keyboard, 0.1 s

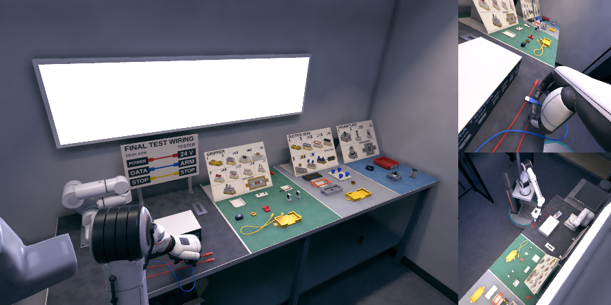R -165 887 806, -9 97 20, 90 -1 43, 0, tips 24 51 154, 26 81 156, 9 64 89, -14 61 79, -31 59 72. Base. Camera 921, 1 42 91, 100 -2 0

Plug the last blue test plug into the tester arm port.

> a1 f1 w2
